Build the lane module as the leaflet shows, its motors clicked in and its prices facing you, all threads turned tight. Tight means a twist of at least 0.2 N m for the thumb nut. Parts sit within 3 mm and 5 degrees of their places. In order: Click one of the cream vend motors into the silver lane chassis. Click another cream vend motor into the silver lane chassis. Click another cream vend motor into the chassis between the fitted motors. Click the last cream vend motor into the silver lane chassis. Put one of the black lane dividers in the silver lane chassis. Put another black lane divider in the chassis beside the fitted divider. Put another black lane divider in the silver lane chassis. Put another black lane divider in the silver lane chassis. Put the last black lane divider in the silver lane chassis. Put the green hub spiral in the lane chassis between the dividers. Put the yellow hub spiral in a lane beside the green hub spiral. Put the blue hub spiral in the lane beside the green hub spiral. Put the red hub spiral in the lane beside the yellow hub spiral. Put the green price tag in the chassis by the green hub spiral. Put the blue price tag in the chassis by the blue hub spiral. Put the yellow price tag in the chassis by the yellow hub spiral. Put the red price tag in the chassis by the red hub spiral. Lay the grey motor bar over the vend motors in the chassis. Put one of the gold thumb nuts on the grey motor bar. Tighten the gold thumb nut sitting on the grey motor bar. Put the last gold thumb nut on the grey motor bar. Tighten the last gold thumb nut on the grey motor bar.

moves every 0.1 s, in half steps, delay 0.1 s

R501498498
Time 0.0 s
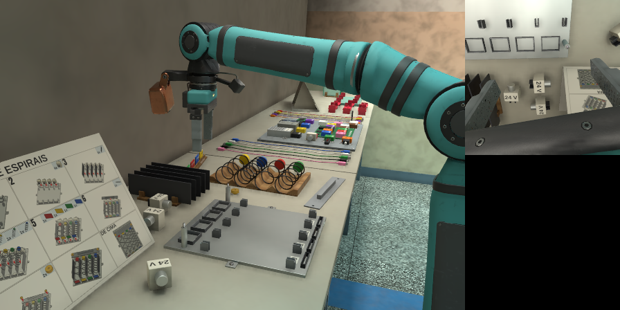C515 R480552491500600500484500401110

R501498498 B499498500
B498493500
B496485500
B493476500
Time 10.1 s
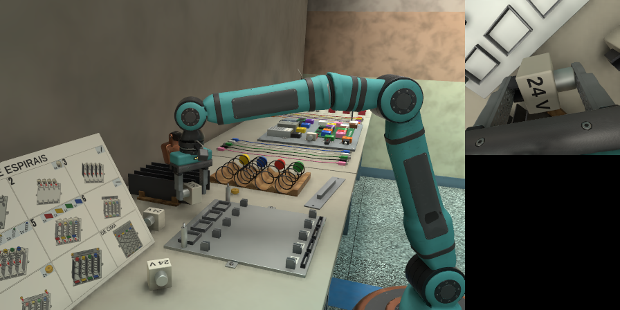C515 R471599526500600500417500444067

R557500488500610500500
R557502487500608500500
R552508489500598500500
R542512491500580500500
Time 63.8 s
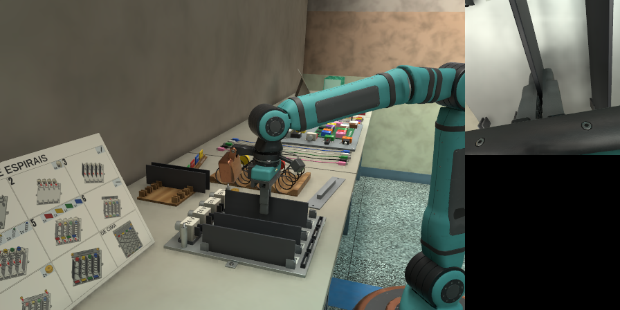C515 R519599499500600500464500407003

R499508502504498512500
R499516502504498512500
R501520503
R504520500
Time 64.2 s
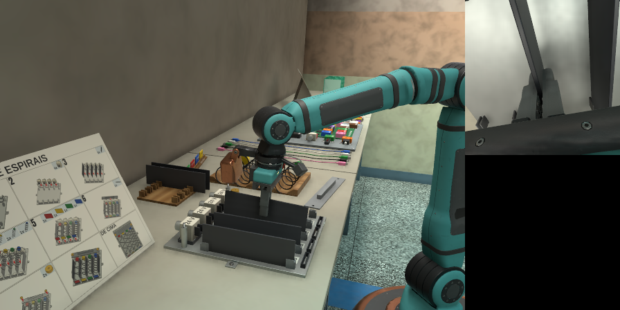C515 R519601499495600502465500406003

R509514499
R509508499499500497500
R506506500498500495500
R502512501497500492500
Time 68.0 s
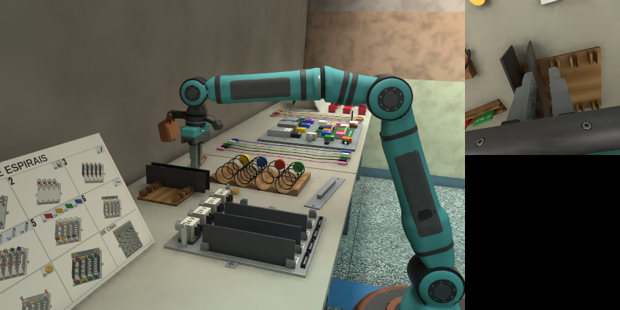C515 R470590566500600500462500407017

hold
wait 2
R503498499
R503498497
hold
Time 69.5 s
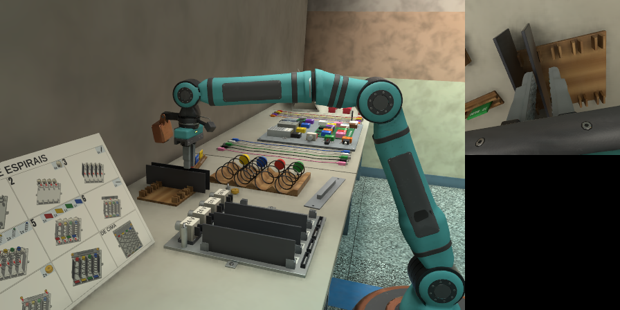C515 R462592571500600500462500407017

R452566528
R479562513
R493548506
R501528503
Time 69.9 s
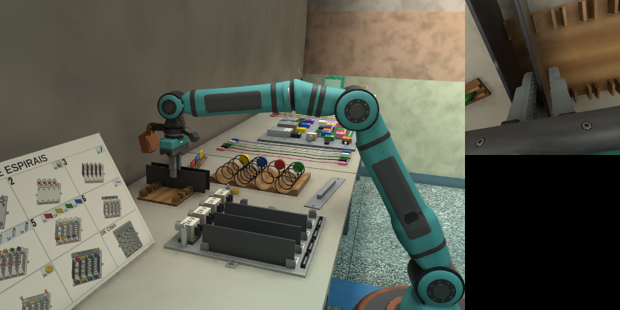C515 R452603577501600499462500407017

hold
hold
hold
hold
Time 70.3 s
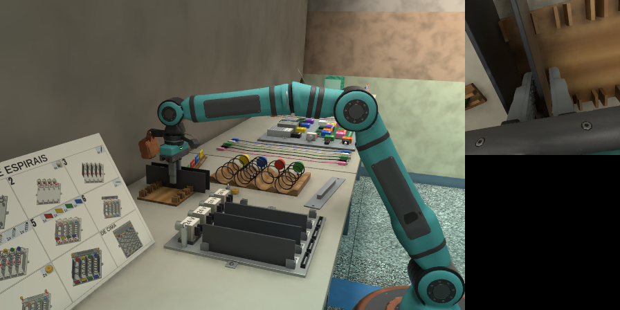C515 R452607577501600500462500407017

R501498498502500501483
hold
hold
hold
R503492499
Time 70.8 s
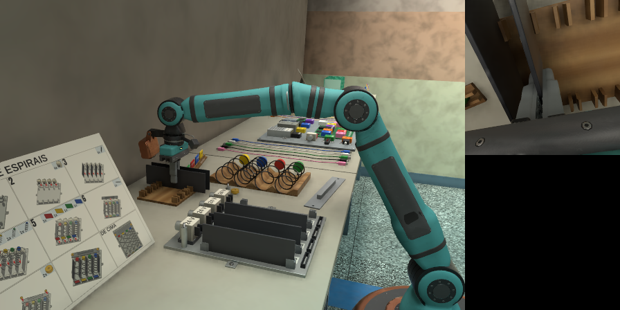C515 R452607577500600500462500407003

R503466499
R507434494
R529410477
R555408455
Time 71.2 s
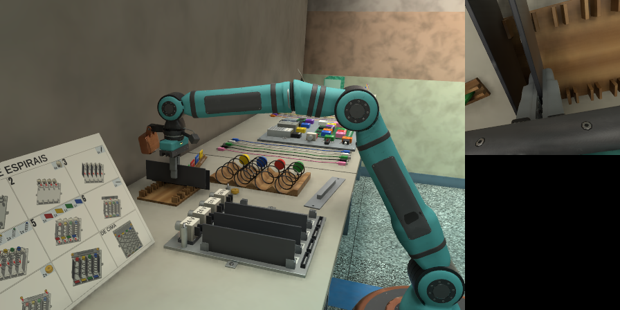C515 R452603577500600500462500407003

R583426434500498500500
R599446422
R606468416
R608480415
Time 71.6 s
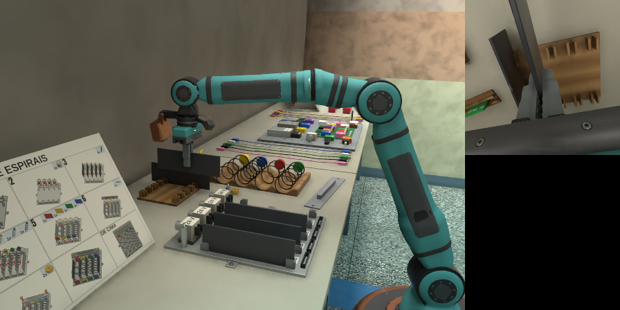C515 R464590567500600501463501407003

R609486413
R611490413498498499500
R610492411
R610496411
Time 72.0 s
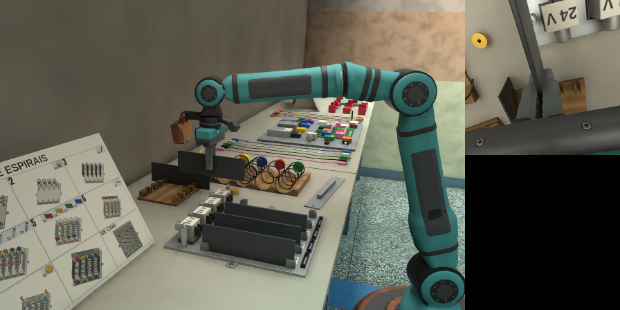C515 R484587550500600500463500407003

R610496411
R611498413
R611500413
R608508415
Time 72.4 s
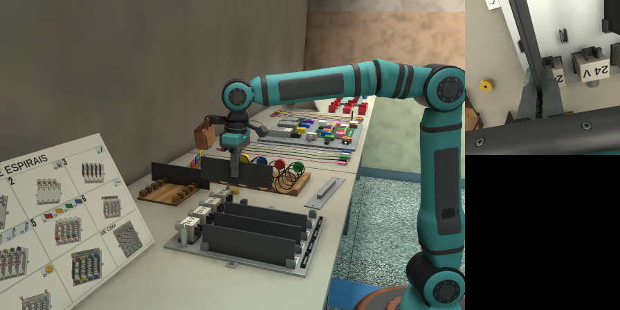C515 R503587535500600500464500407003

R606520414
R602534420
R580550437498498499500
R553558459
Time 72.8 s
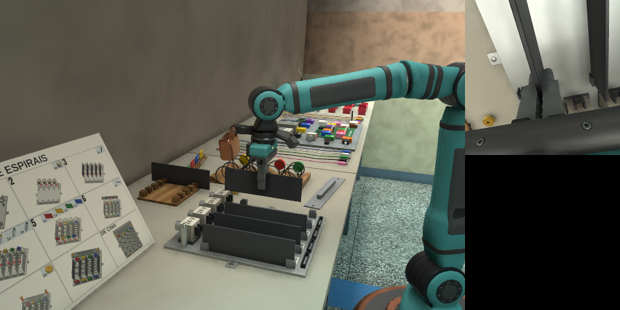C515 R521592520500600500464500407003

R527546481
R512524492500500500500
hold
R502496501
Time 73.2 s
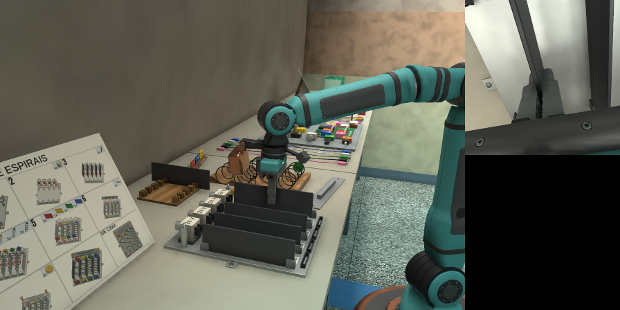C515 R526599516500600500465500406003

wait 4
R501496503
hold
hold
hold
R502502501501500507500
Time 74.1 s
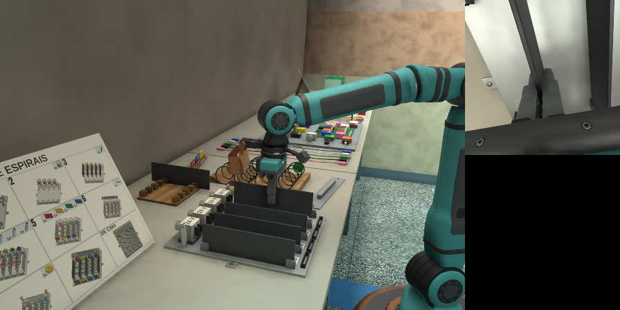C515 R525599516500600500465500406003

R500508500504500512500
R500516500504500512500
R502522501
R506520500
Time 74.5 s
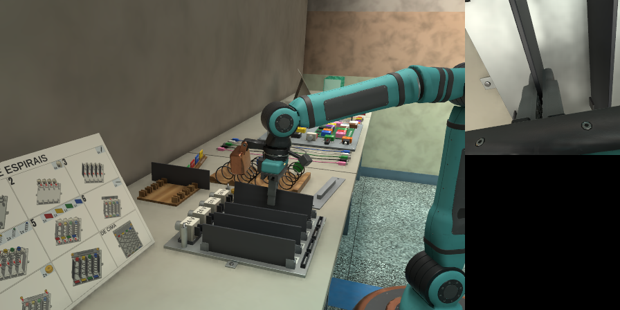C515 R525600516495600502465500406003

R510514497
R508506497499500497500
R505508498498500495500
R503514499497500490500
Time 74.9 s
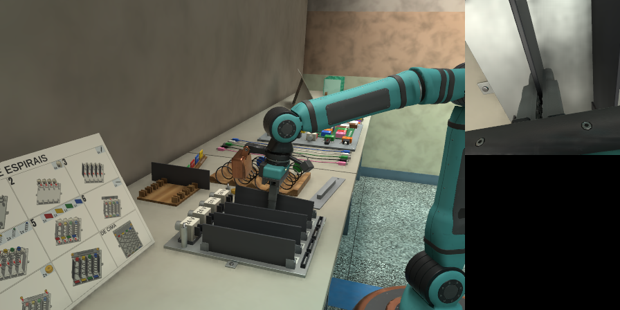C515 R526603516494600502465500406003

R502516501497500490500
R502516501497500492500
R502514501
R502510501
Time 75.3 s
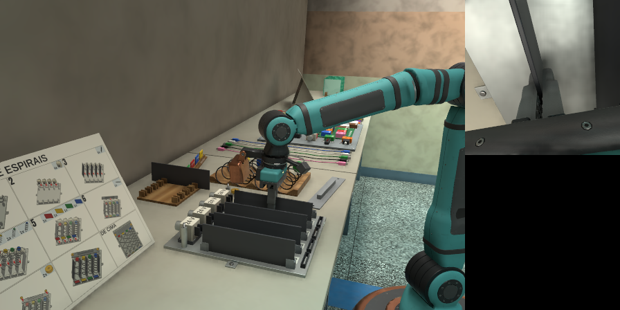C515 R526606516499600500465500406003

hold
hold
hold
R502500501502500501514
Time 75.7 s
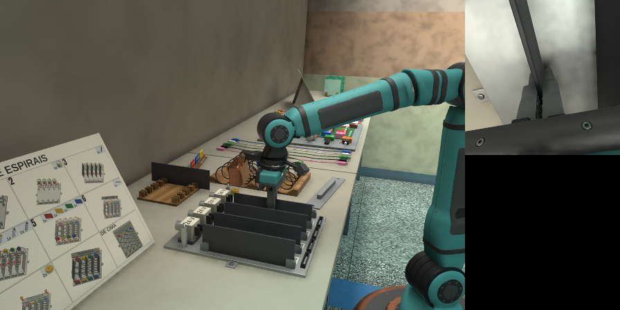C515 R525607516500600500465500406003

hold
hold
R502498501
R502492501
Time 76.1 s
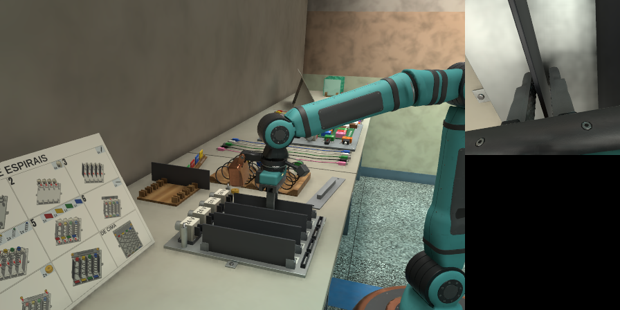C515 R526607516500600500465500407017

R502468501
R498438504
R487414516
R470408535
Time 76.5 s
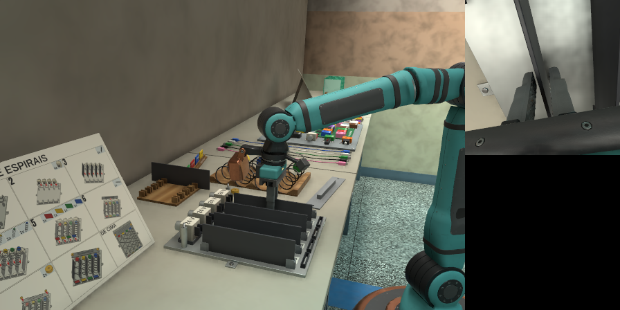C515 R525601516500600500465500406017

R447426561
R429450579498502499500
R417474592
R411484596500502500500
